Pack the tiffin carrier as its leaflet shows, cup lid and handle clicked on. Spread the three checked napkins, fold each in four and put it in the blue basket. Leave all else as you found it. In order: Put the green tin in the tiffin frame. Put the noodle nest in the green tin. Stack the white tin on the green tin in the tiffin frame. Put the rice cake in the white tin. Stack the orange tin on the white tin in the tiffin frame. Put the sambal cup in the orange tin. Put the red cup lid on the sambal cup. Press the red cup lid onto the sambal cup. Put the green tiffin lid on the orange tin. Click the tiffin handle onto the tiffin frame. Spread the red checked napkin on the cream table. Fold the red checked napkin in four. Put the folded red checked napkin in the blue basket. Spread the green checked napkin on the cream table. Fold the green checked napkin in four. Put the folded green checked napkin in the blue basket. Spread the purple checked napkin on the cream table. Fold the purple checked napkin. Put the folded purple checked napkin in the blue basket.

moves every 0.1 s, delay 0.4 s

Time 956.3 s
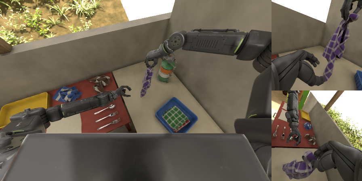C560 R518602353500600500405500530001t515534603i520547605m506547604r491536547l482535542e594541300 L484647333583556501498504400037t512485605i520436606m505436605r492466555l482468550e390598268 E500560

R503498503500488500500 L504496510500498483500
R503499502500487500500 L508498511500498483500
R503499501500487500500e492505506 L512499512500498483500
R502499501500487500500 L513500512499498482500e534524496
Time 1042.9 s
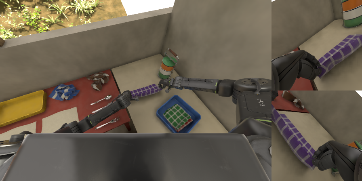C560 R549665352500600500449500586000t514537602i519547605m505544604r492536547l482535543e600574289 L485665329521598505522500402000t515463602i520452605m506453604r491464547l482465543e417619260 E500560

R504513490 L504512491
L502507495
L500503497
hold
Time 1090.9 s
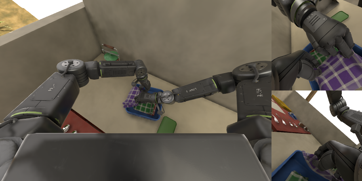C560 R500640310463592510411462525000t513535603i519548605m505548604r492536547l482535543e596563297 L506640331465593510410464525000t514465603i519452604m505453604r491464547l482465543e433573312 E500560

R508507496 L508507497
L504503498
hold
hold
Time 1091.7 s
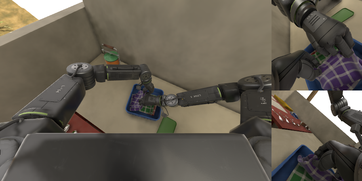C560 R506645308463592510411462525000t513535603i519548605m505548604r492536547l482535543e601569290 L512644330465593510410464525000t514465603i519452604m505453604r491464547l482465543e439576312 E500560

R496497499500500501500 L495494499
R494495499 L492490499500500502500
R492494498500500502500 L489487499500500503500e494488503
R492493498501500503500 L488486499501500503500
R492494498 L488485499501500503500
R492493499501500503500 L487485498500500503500
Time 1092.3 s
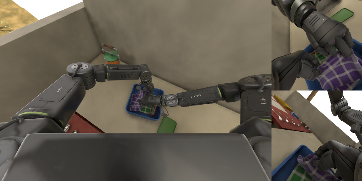C560 R505644308462592510411461525000t513535603i519548605m505548604r492536547l482535543e601569290 L511643330464593510411463525000t514465603i519452604m505453604r491464547l482465543e438575312 E500560

R491493498e495498506 L486486498
R489493497e492495510 L484487497
R489493496e490492513 L484488496
R489494497 L484489496
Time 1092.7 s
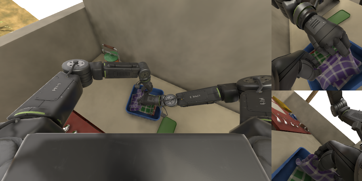C560 R502642308460591511413458525000t513535603i519548605m505548604r492536547l482535543e601570290 L507639330461591511412459525000t514465603i519452604m505453604r491464547l482465543e435571313 E500560

R493496497 L488492497
hold
R499499498
hold
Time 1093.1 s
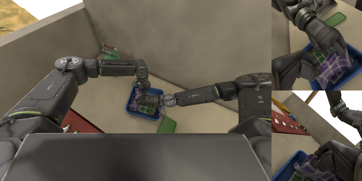C560 R500640307459590511413457525000t513535603i519548605m505548604r492536547l482535543e598568293 L503635329460591511412459525000t514465603i519452604m505453604r491464547l482465543e430569313 E500560

hold
hold
hold
R498501496 L500504496
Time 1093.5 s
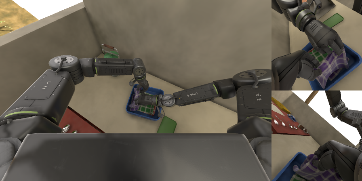C560 R499640307459590511413457525000t513535603i519548605m505548604r492536547l482535543e598567294 L500634329460591511412459525000t514465603i519452604m505453604r491464547l482465543e429568313 E500560

R498503493500500499500 L501508493
R497504490 L502511491500500499500
R498504490500499498500 L502512491
R499505491 L504513492
R501506493 L506513494501500499500
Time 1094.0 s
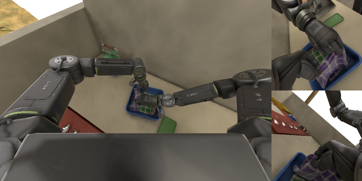C560 R498640307459590511413457525000t513535603i519548605m505548604r492536547l482535543e597567295 L501634328460591511412459525000t514465603i519452604m505453604r491464547l482465543e429569313 E500560

R503508495500500500500 L507514495
R504508496e507513489 L508514496
R505508498 L508512498
R506507500 L508510499
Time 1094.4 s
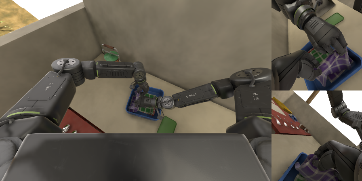C560 R498642304460591511412459524000t513535603i519548605m505548604r492536547l482535543e596568295 L502639326461591511412459525000t514465603i519452604m505453604r491464547l482465543e430571312 E500560

R506506501 L508508500
R506506501 L508508501
R506506501 L508508502
R506505502 L508507501
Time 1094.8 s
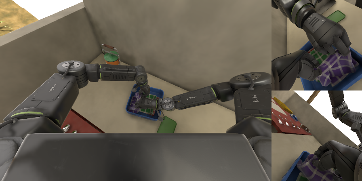C560 R500644303460591511412459524000t513535603i519548605m505548604r492536547l482535543e598571292 L504643325461591511412460525000t514465603i519452604m505453604r491464547l482465543e433574312 E500560

R504504501 L505505500
hold
hold
hold
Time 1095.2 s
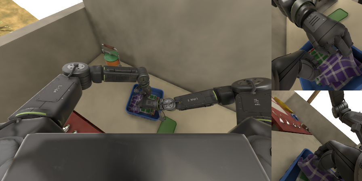C560 R502647304460591511412459524000t513535603i519548605m505548604r492536547l482535543e601574289 L507646326461591511412460525000t514465603i519452604m505453604r491464547l482465543e436576312 E500560

R499499499
hold
hold
R498497500 L497495500
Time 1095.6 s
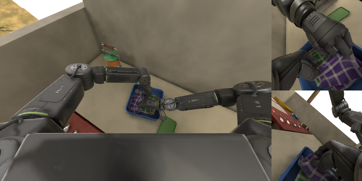C560 R503647304460591511412459524000t513535603i519548605m505548604r492536547l482535543e601575288 L509647326461592511412460525000t514465603i519452604m505453604r491464547l482465543e437576311 E500560

R497496500 L495491501
R496494501 L493487501
R496494501501500501500 L492486501500500501500
R496493501 L491486501
R496494501 L492486502e494489503
R496494501 L492486502
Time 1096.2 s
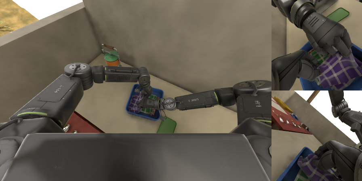C560 R502647304460591511412459524000t513535603i519548605m505548604r492536547l482535543e601574289 L507645326461592511412460525000t514465603i519452604m505453604r491464547l482465543e436575312 E500560

R496494501500501501500 L492486501
R495493501 L491487501
R495492500 L490488500
R494492500 L489488500
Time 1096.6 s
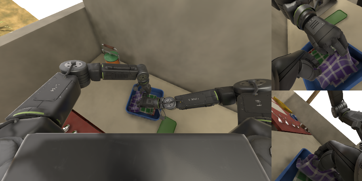C560 R501645305459591511413458524000t513535603i519548605m505548604r492536547l482535543e600573289 L505641327461591511412459525000t514465603i519452604m505453604r491464547l482465543e433572313 E500560

R495493500 L489489500
R495498499 L491497499
R497504499 L493506499
R497508498 L494514499
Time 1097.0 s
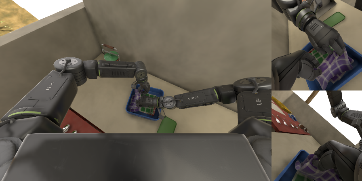C560 R500642306458590512413457525000t513535603i519548605m505548604r492536547l482535543e600571291 L502637328461591511412459525000t514465603i519452604m505453604r491464547l482465543e430570313 E500560

R498509498 L495516499
R499509497 L496515499
R500509498 L498514498
R500508498 L499513498
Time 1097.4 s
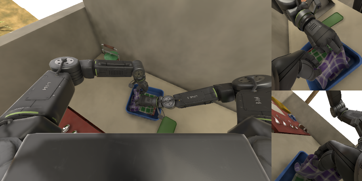C560 R499643306458590512413457525000t513535603i519548605m505548604r492536547l482535543e599572291 L500637328461591511412459525000t514465603i519452604m505453604r491464547l482465543e428570312 E500560

R500508498 L500512499
L499509499
hold
L499501499
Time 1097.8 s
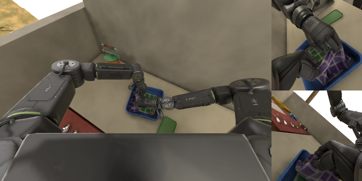C560 R499646305458590512413457525000t513535603i519548605m505548604r492536547l482535543e599575290 L499642328460591511412459525000t514465603i519452604m505453604r491464547l482465543e428573312 E500560

R499500498
hold
hold
hold
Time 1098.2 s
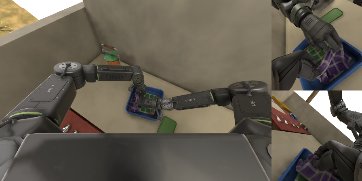C560 R499647305458590512413457525000t513535603i519548605m505548604r492536547l482535543e599576289 L499645328460591511412459525000t514465603i519452604m505453604r491464547l482465543e428574311 E500560

R501501499500500499500 L503501499
R503503499500500498500 L506504498500500499500
R504504498 L509506498499500499500
R504504498499499498500 L509506498499500498500
R505504498499499498500 L510506498
R505504498 L510506498500500498500
R506504499500500498500 L511506498
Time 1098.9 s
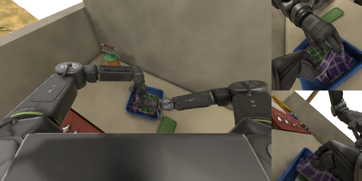C560 R500648305460591511413458525000t513535603i519548605m505548604r492536547l482535543e599576289 L501646328461591511412459525000t514465603i519452604m505453604r491464547l482465543e430575311 E500560

R507504499e503500497 L512506498
R508504499e504502494 L512506498
R508504499e506505490 L513507499
R508504499e507506488 L513507499
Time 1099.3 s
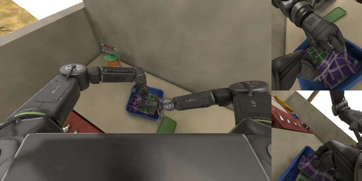C560 R502650305461592510412460524000t513535603i519548605m505548604r492536547l482535543e599576289 L504648327463592510411461525000t514465603i519452604m505453604r491464547l482465543e433577311 E500560

R508504499e507508486 L513507499
R508504499e508510484 L513506498
R508505499e508511482 L513506498
R508505499e508513480 L513506498
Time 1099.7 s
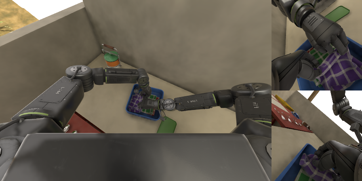C560 R505652305462592510411461525000t513535603i519548605m505548604r492536547l482535543e601577286 L509651327463592510411461525000t514465603i519452604m505453604r491464547l482465543e437579311 E500560

R509505499e508513478 L512506499
R506504499e506510484 L508504498
L504502499
R500500499
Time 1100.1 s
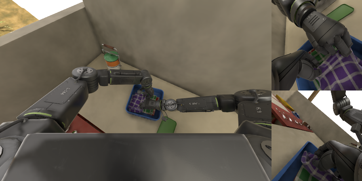C560 R508654305462592510411461525000t513535603i519548605m505548604r492536547l482535543e604580280 L513653327463592510411461525000t514465603i519452604m505453604r491464547l482465543e442580310 E500560

hold
hold
hold
R501501498 L501501499500500499500
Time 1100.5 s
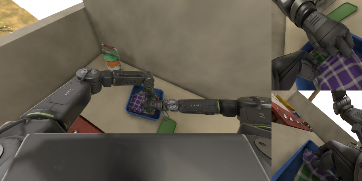C560 R509655305462592510411461524000t513535603i519548605m505548604r492536547l482535543e605583277 L515654327463592510411461525000t514465603i519452604m505453604r491464547l482465543e445581310 E500560

R503502498500500498500 L504503499500500498500
R505503498 L505504498499500497500
R506503499499500497500 L506504498499500497500
R506504499499501497500 L506504498499500497500
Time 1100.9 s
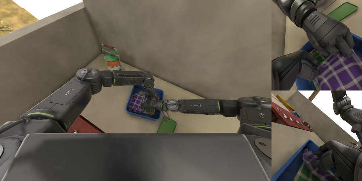C560 R510655305462592510411461525000t513535603i519548605m505548604r492536547l482535543e605583276 L516654327463592510411462525000t514465603i519452604m505453604r491464547l482465543e445581310 E500560

R506504499499501497500 L506504499500500497500
R505504498 L506504499
R505504498 L506505498
R505505498 L506505498500500499500
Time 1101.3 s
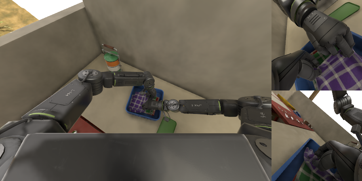C560 R512656305465593510410463525000t513535603i519548605m505548604r492536547l482535543e606581277 L518656327466594509410465526000t514465603i519452604m505453604r491464547l482465543e446583309 E500560

R505505498 L505505498
L504503498
hold
hold
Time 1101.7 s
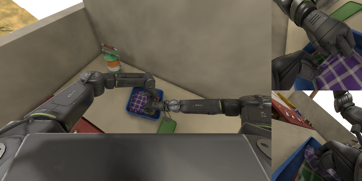C560 R514658304466594510410465526000t513535603i519548605m505548604r492536547l482535543e606581276 L520658326467594509409466526000t514465603i519452604m505453604r491464547l482465543e448584308 E500560

hold
hold
R501499498 L500500499i499507498
R503500498t501507497i500495498m500496498r500499501l500499501 L502500498t500493498i500504499m500503499r500500501l500501501
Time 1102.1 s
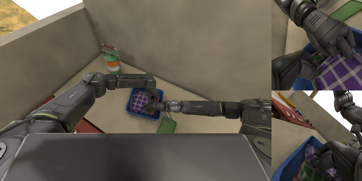C560 R515659304466594509410465526000t513535603i519548605m505548604r492536547l482535543e607583274 L521659326468594509409467526000t514465603i519452604m505453604r491464547l482465543e449585307 E500560

R504500498t500497500i501502499m500503500r500497503l500499502 L504500498t499503500i501498500m500497500r500503503l500501502
R504500498t500492502i501503501m500504501r500498507l501498506 L504499497t499508501i501496500m500495501r500502507l501503505
R504499497t500485502i500510501m500510501l500499504 L504499498t499515502i500490501m500489501l501502506
R504499498t500491502i500505501m500504501 L504499498t499508502i500495501m500495501
R504499498t500491500i500507500m500507500r500500502l500500501 L504499498t500509501i500493501m500493501r500500502e505506496
R504499498t500494500i500505500m500506500l500500501 L504499497t500506500i500495500m500495500e505508495
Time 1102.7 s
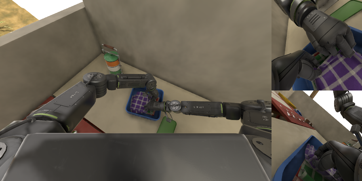C560 R516659304466594509410465526002t513534603i520549604m506549604r492534549l482534544e608583272 L522659326468594509409467526002t514466603i520451605m505452604r492466549l482466544e450585307 E500560

Rm500505500r500500501 Lr500500501
Rl500500501
hold
hold
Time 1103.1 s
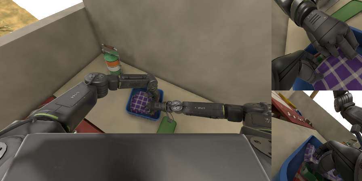C560 R518659304466594509410465526022t513522604i520557605m506557605r492534555l482533548e609583270 L524659326468594509409467526023t513478605i520443606m505443605r492466555l482468550e452586306 E500560

Rl501500501
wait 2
R499498499 L499497499
R499492499e500493500 L499491499e502493500
R499483499e500484500 L499483499e502484500
R499473499e500475501 L499474499e501476500
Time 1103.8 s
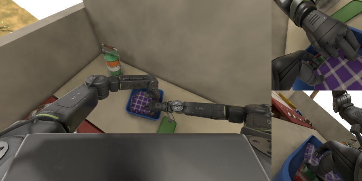C560 R518659303466594509410465526030t513518605i520560606m506560605r492534555l482533550e609583269 L525659325468594509409467526030t513482604i520440605m505439605r492466555l482468550e452587306 E500560

R499466498e501468503 L499467499e500471501
R499467499e501468503 L499467499e500471501
R499470499e500471502 L499469499e501472500
R498472499e499474500 L499472499e502473500
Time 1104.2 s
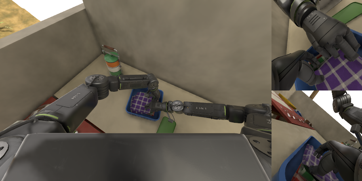C560 R518658303466594509410465526030t513518605i520560606m506560605r492534555l482533550e609583269 L525659325468594509409467526030t513482604i520440605m505439605r492466555l482468550e452587306 E500560

R498473499e499474499 L499473499e502473499
R499476499e498478497 L499477499e503474498
R499484499e498485496 L499484498e504481498
hold
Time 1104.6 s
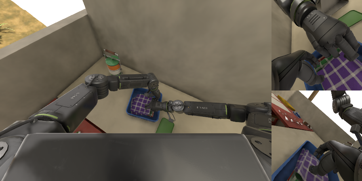C560 R518657303466594510410465526030t513518605i520560606m506560605r492534555l482533550e609582270 L525657325468594509409467526030t513482604i520440605m505439605r492466555l482468550e451586306 E500560

hold
R499498499
hold
hold
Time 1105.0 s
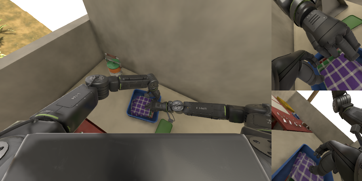C560 R518659303466594509410465526030t513518605i520560606m506560605r492534555l482533550e609584269 L525659325468594509409467526030t513482604i520440605m505439605r492466555l482468550e452587306 E500560

R499498499500500499500 L498498499500499500500
R504493501499501497500 L496497501501496499500t500505500i500495500m500495500
R509488504498504494500 L492496503502492498500
R515484506497506491500 L490495505502489496500
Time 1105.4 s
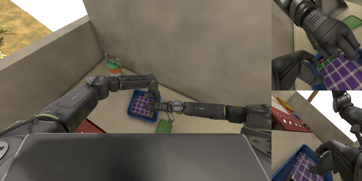C560 R518659303466594509410465526030t513518605i520560606m506560605r492534555l482533550e609583269 L525659325468594509409467526030t513482604i520440605m505439605r492466555l482468550e452587306 E500560

R518482507497507490500 L488495506502488496500
R521482508497507489500 L488495506502488496500
R521483507497507489500t500498500i500503500m500503500 L488495505503488496500t500502500i500498500m500498500
R521485507496508491500t500495500i500505500m500505500 L488497503504486497500t500508500i500492500m500493500
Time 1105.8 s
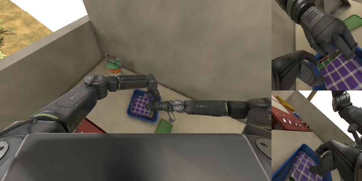C560 R521655305472596509409471530030t513518605i520560606m506560605r492534555l482533550e609574277 L523658327469595508407469517039t513486604i520435606m505435605r492466555l482468550e448587306 E500560

R520487507496509493500i500505500e501472504 L487499502505483499500t500510500i500490500m500490500
R519489508497509494500e507484493 L486502503505481500500
R518489508497510495500e510489488 L486503503505481501500
R517489508497510495500e510491487 L487503503506481501500
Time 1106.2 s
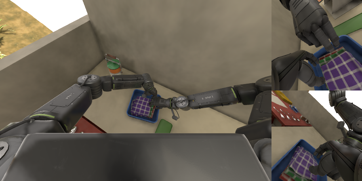C560 R528651307483598507409481538034t513516605i520563606m506563605r492534555l482533550e607558286 L520657328472596507404472504044t513489604i520432606m505432605r492466555l482468550e442587306 E500560

R518489508497510495500e510492486 L486503502506481501500
R518489508497510495500e510491486 L486502502506481500500
R517490507497510496500e510492486 L486502502506481500500
R517489507498510496500e508492488 L486502503506481501500
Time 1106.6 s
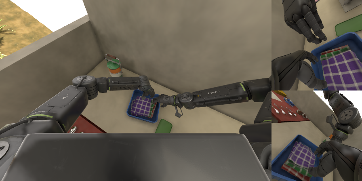C560 R535647310489599505413488549039t513513605i520566606m506565605r492534555l482533550e610553283 L515658330470595506406472481060t513497604i520425606m505424605r492466555l482468550e437589306 E500560

R517490507498510496500e508494487 L486503503505480501500
R518489508497510495500e508494488 L486503503505480501500
R518489508497510496500t500498500i500502500m500502500e508495488 L486503503505481501500t500503500i500497500m500498500
R516491506498509497500t500497500i500503500m500503500e508497487 L487506502505482502500t500508500i500492500m500492500
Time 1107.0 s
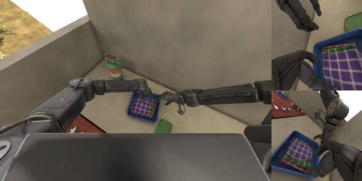C560 R542644313494600503419494559040t513513605i520566606m506565605r492534555l482533550e613550278 L511659331468595506413473459060t513497604i520425606m505424605r492466555l482468550e434591304 E500560

R515492504499509498500e508501485 L487509501504482504500t500510500i500491500m500490500
R514493503500510499500e508503484 L488511501504482505500t500507500i500493500
R513493503500510499500e507502484 L488511500504482505500m500497500
R513494503500510500500e506503484 L487512501504482505500
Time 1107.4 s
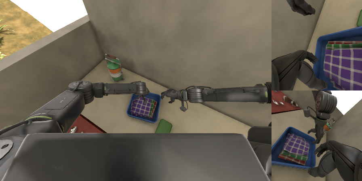C560 R548641315499600500426499568042t513512605i520567606m506567605r492534555l482533550e616549273 L506661332466594503425475439066t512500605i520421606m505422605r492466555l482468550e432594302 E500560

R513493503500509500500e506503484 L487512501503483505500
R513493503500509500500e505504484 L487512501503483505500
R513493502500509500500 L487512501503483506500
R513494502500510500500 L487512501503483506500
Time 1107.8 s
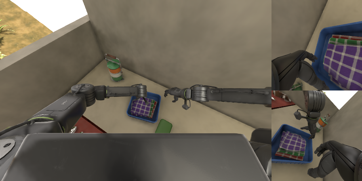C560 R553638317500600500434500575045t512510605i520568606m506568605r492534555l482533550e618549267 L502664333461592499441474424080t512507604i520414605m505414605r492466555l482468550e434597300 E500560

R512494502500509499500 L488513501503483505500e514502500
R509495501500507499500 L491520501502485504500e517502499
L495526500502488503500
L498521499501493502500
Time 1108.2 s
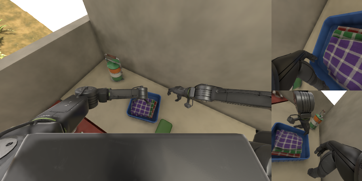C560 R558636318500600500443500582045t512510605i520568606m506568605r492534555l482533550e620551261 L498669333456589494459473413080t512507604i520414605m505414605r492466555l482468550e437599298 E500560

hold
hold
hold
L499500499
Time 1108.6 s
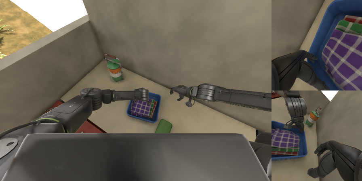C560 R560635319500600499448501585045t512510605i520568606m506568605r492534555l482533550e621551259 L496676333453588489474474407080t512507604i520414605m505414605r492466555l482468550e443601297 E500560

hold
hold
hold
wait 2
L499502499
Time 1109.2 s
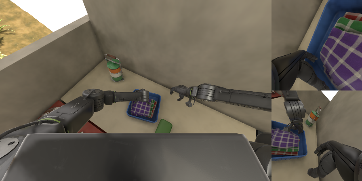C560 R560635319500600500448501585045t512510605i520568606m506568605r492534555l482533550e621551259 L496677333453588489474474407080t512507604i520414605m505414605r492466555l482468550e443601296 E500560

L498504499
L499506499
L499506499
L499507499
L498507499
L499507499
L499507499
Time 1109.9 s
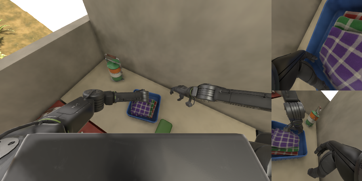C560 R560635319500600500448501585045t512510605i520568606m506568605r492534555l482533550e621551259 L496679333453588489474474407080t512507604i520414605m505414605r492466555l482468550e444602296 E500560

L499506499
L499505499
L499504499
L498503499
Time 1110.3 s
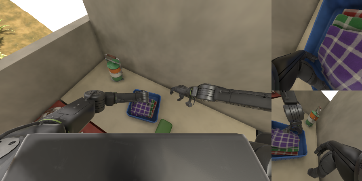C560 R560635319500600500448501585045t512510605i520568606m506568605r492534555l482533550e621551259 L496681333453588489474474407080t512507604i520414605m505414605r492466555l482468550e445603295 E500560

L499502499
L499502499
L499502499
L499502499
